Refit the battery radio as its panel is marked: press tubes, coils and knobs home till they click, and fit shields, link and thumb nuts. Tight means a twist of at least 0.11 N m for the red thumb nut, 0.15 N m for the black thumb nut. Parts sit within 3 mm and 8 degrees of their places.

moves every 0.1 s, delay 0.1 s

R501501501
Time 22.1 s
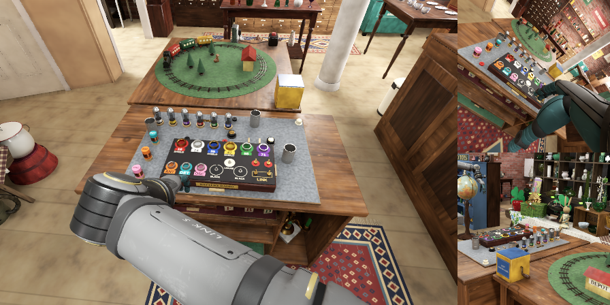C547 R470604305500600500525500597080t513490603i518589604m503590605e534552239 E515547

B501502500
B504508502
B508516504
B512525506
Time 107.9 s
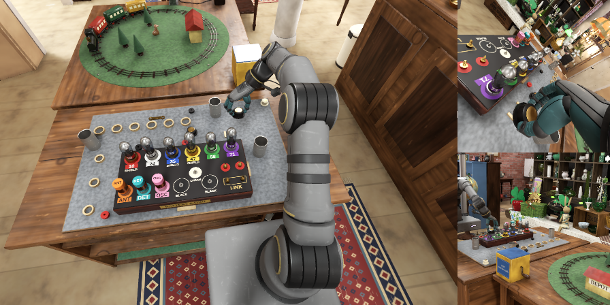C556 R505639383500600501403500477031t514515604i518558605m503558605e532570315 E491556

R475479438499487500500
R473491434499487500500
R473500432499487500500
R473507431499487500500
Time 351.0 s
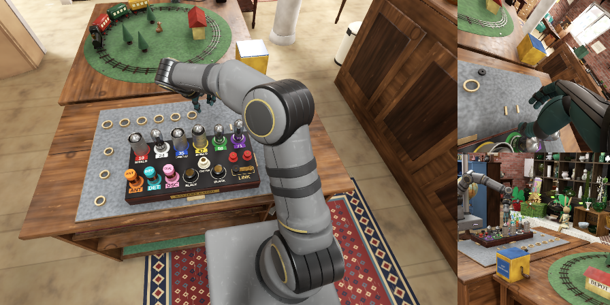C556 R478634383500600500564500577037t512514604i518564606m504564605e515566309 E491556

B514527500
B508514501
hold
hold
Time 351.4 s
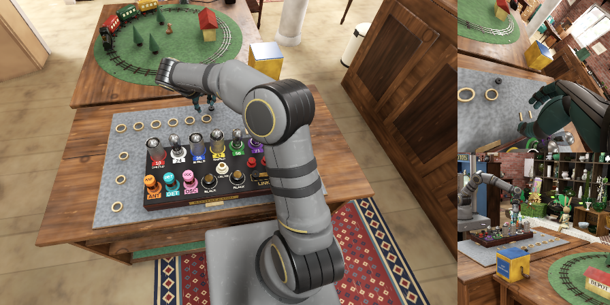C556 R478634383500600500564500577037t512514604i518564606m504564605e518566308 E491556

hold
hold
hold
hold
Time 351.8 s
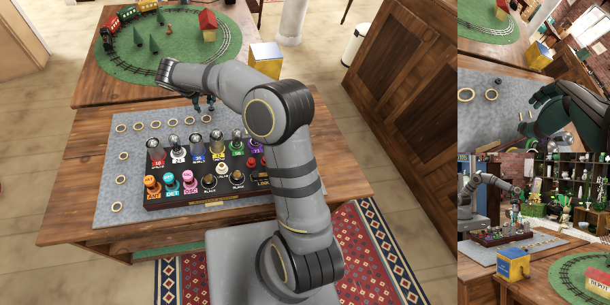C556 R478634383500600500564500577037t512514604i518564606m504564605e517566309 E491556

R501502502500499500500
R501510510500494500500
R501518520500488500500
R502526529500482500500
R502530534500479500500
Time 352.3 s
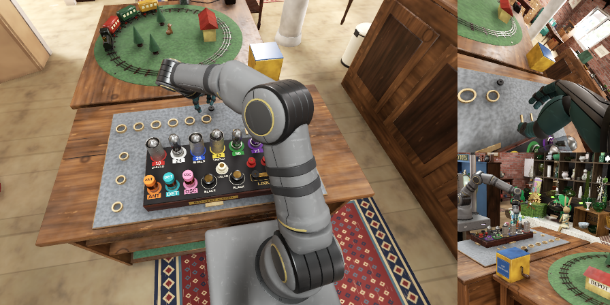C556 R478638387500600499558500582037t512514604i518564606m504564605e517568311 E491556

R502532536500478500500
R502532537500478501500
R502532537501477501500
R502532537501477501500
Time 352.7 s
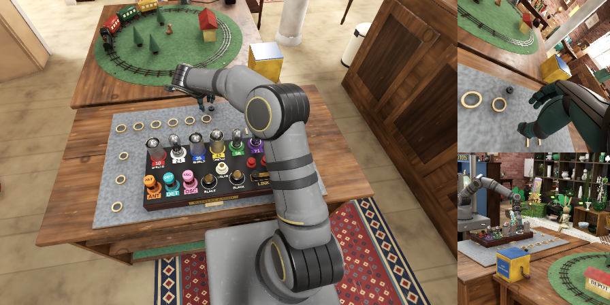C556 R478647398500600499536501593037t512514604i518564606m504564605e519576318 E491556

R502532536501477500500
R502532537501477500500
R501532537501477500500
R502531537500478501500
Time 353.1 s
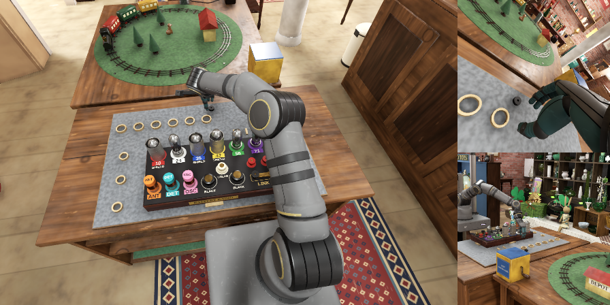C556 R478658410501600499511501599037t512514604i518564606m504564605e521587325 E491556

R501529533500480501500
R503525529501483501500
R502517519501488501500
R502509510
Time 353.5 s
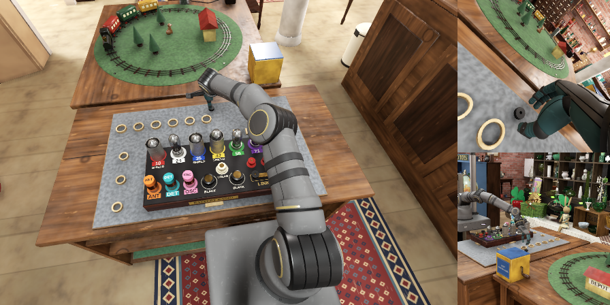C556 R479666421500600499489501599037t512514604i518564606m504564605e522602329 E491556

R501504503
hold
hold
hold
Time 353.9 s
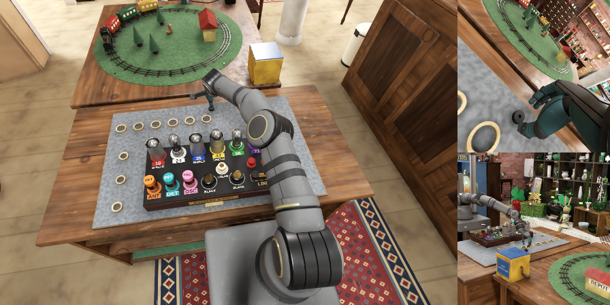C556 R479668422500600500485500599037t512514604i518564606m504564605e522604330 E491556

hold
hold
R500501499
hold
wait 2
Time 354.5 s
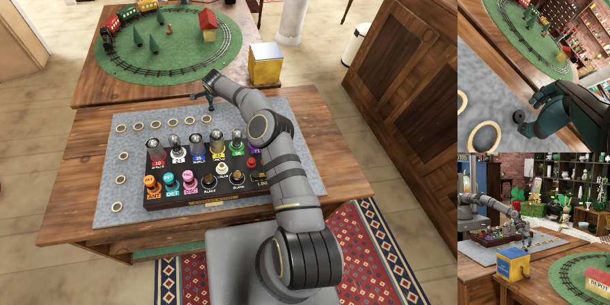C556 R479668422500600500485500599037t512514604i518564606m504564605e522604330 E491556

R500504502
R500509504
R500517503
R501521502t500503500i500496500m500497500
R501522501t500505500i500494500m500495500
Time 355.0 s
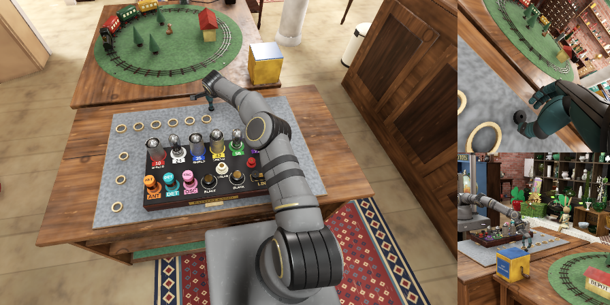C556 R479671423500600500485500599037t512515604i518564606m504564605e520608330 E491556

R501519500i500494500m500495500
R500513500t500504500i500494500m500495500
Rt500503500i500494500m500495500
Rt500503500i500494500m500495500
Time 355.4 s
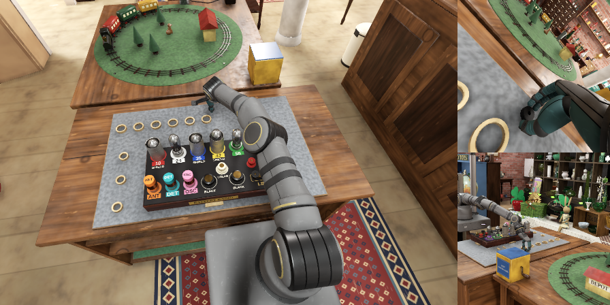C556 R479677423500600500485500599025t512519604i518557606m504558605e519611330 E491556

Rt500503501i500494500m500495500
Rt500499501i500499500m500495500
Rt500501500i500497499m500499500
R506496497500502499500t501507498i499495498m500499499
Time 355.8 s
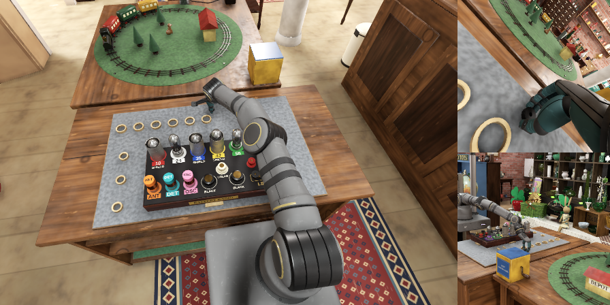C556 R479677423500600500485500599021t512519605i518553606m504553606e519611330 E491556

R515487492500506499500t501511497i499494498
R529480483500511500500m500498499
R544478474500515500500t501510498i500493498m500496499
R555480467500517500500i500492498e528430482
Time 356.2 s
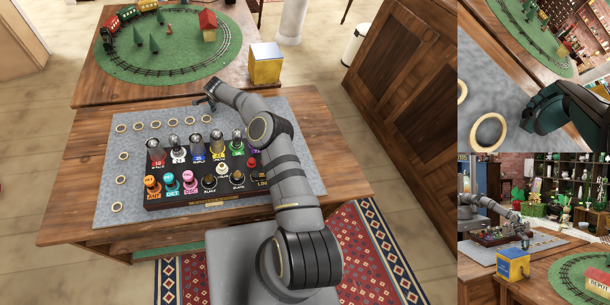C556 R484672420500600500492500600019t513521604i517552605m504554605e526597329 E491556

R561482463499518500500t501510498
R563482462499519500500
R563482461499519500500
R562482461499519500500
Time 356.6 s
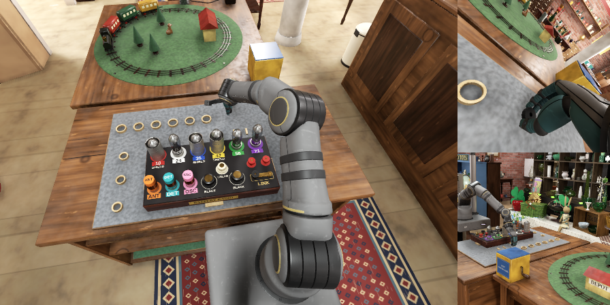C556 R503666409500600500512500599019t513521604i518551606m504553606e533577321 E491556

R561482462499519500500
R561483462499519499500
R561483463499518499500
R561482463499518499500
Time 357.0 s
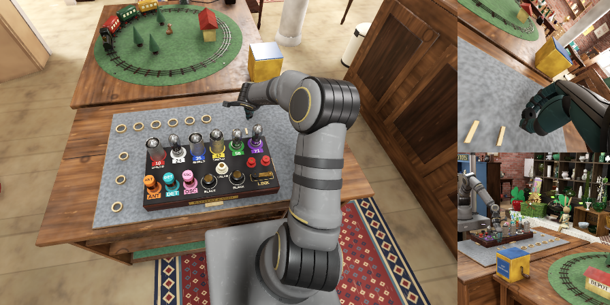C556 R523660396500600500533500594019t513521605i518551606m504553606e537565310 E491556

R561482463500518500500
R559483464500518500500
R556484465500517500500
R544488472499514500500
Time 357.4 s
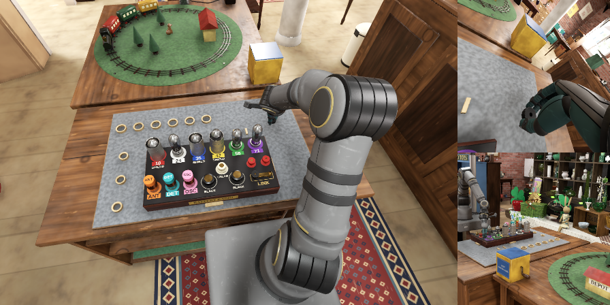C556 R542653384500600500552500586019t513521605i518551606m504553606e540557299 E491556

R528493483
hold
hold
hold
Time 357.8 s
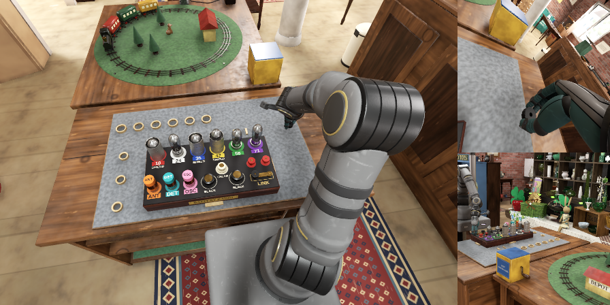C556 R552651378500600500560500580019t513521605i518551606m504553606e541555295 E491556

hold
hold
hold
R500502501
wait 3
B499500500
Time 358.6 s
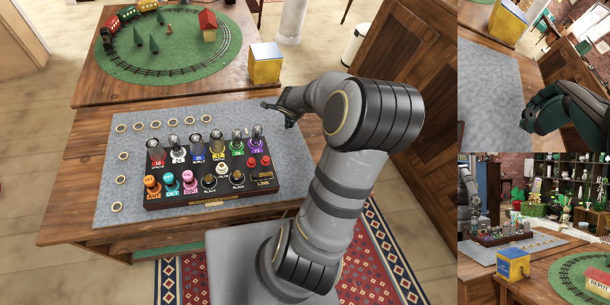C556 R552651379500600500560500580019t513521605i518551606m504553606e541555296 E491556

B493504500
B483512500
B470521500
B460528500
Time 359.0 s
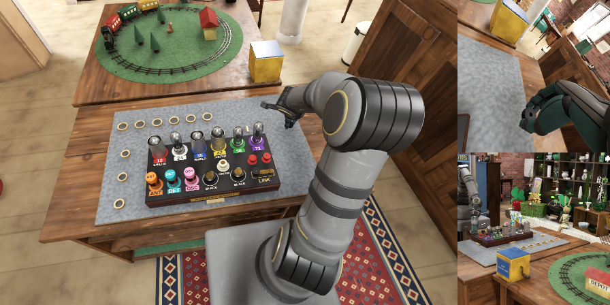C557 R551651378500600499560501580019t513521605i518551606m504553606e541555295 E491556

B452532500
R499501499 B449534499
B450534499
B454531500
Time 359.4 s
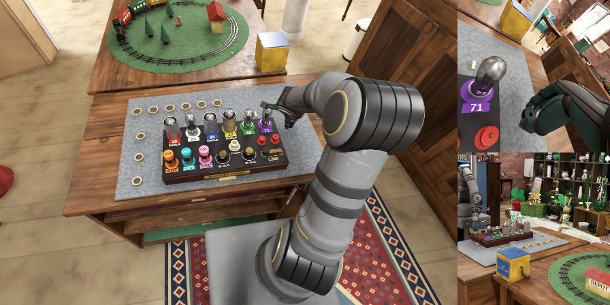C556 R551651379500600500560500580019t513521605i518551606m504553606e541555296 E491556

B461526500
B471519500
B484511500
hold
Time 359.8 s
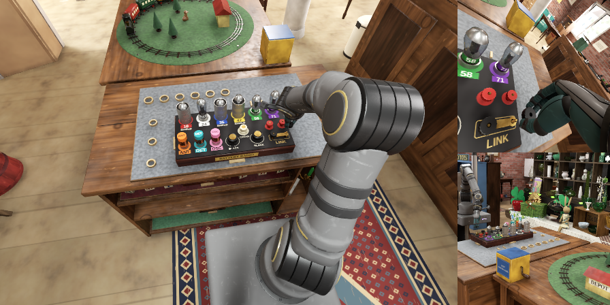C556 R552650379500600500560500580019t513521605i518551606m504553606e541555297 E491556

hold
hold
hold
hold
